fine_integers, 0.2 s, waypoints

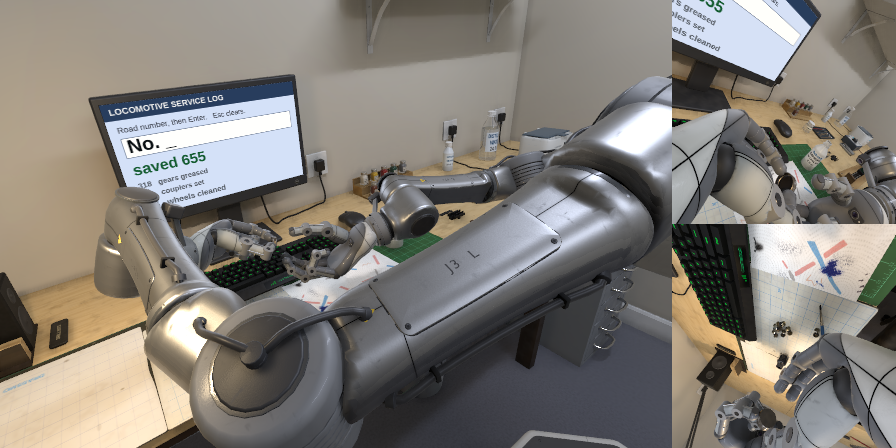R 512 422 187, 34 87 35, 7 35 -93, 39, tips 14 23 134, 25 78 135, 7 78 135, -11 44 72. L 524 454 199, -34 -87 -35, -94 34 6, 9, tips 17 -33 122, 18 -69 123, 7 -48 69, -11 -45 62. Camera -21 658 505, 76 -48 -44, -56 -83 -8
51211,42193,18703,-11874,2608,-2658,3850,1410,2333,13403,2545,7799,13523,665,7807,13504,-1094,4375,7174,52382,45359,19943,11846,-16200,7480,919,1678,-3289,12203,1841,-6862,12323,675,-4795,6929,-1060,-4548,6210

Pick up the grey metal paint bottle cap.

51326,42394,18787,-11997,2543,-2658,3911,1396,2328,13373,2571,7849,13564,746,7842,13497,-1144,4317,7125,52314,45261,19912,11852,-16194,7470,0,1680,-3676,12161,1904,-6448,12185,674,-4798,7013,-1059,-4555,6212
